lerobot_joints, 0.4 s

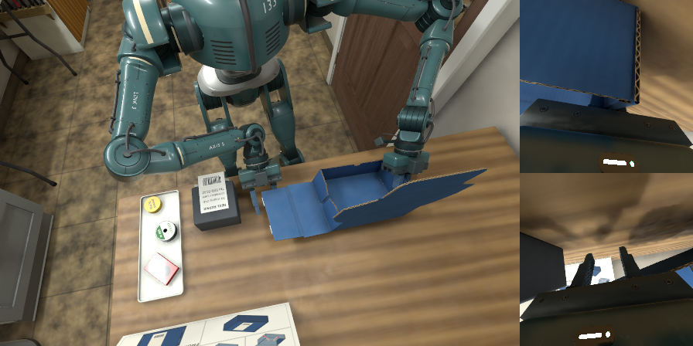R joints 80 24 -115 119 18 -91 115, 458 -77 838, 78 -8 -62, 8 100 -1, 46. L joints 71 66 -93 104 53 -35 55, 545 287 835, 62 -23 -75, 8 97 -23, 9. Torso joints 361. Base. Camera 691 -132 1544, -44 9 -90, 32 94 -6
{"right_j1.pos": 79.5, "right_j2.pos": 24.1, "right_j3.pos": -114.8, "right_j4.pos": 119.5, "right_j5.pos": 17.5, "right_j6.pos": -90.6, "right_j7.pos": 114.8, "right_grip.pos": 41, "left_j1.pos": 70.6, "left_j2.pos": 65.9, "left_j3.pos": -92.7, "left_j4.pos": 104.0, "left_j5.pos": 53.4, "left_j6.pos": -35.0, "left_j7.pos": 55.2, "left_grip.pos": 8, "t1.pos": 361.2, "forward.pos": 0.0, "left.pos": 0.0, "turn_left.pos": 0.0}

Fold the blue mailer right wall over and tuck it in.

{"right_j1.pos": 86.4, "right_j2.pos": 22.5, "right_j3.pos": -105.9, "right_j4.pos": 117.5, "right_j5.pos": 35.7, "right_j6.pos": -88.5, "right_j7.pos": 107.1, "right_grip.pos": 54, "left_j1.pos": 70.8, "left_j2.pos": 62.0, "left_j3.pos": -92.6, "left_j4.pos": 107.3, "left_j5.pos": 40.4, "left_j6.pos": -47.2, "left_j7.pos": 61.1, "left_grip.pos": 0, "t1.pos": 361.2, "forward.pos": -0.1, "left.pos": 0.1, "turn_left.pos": 0.0}
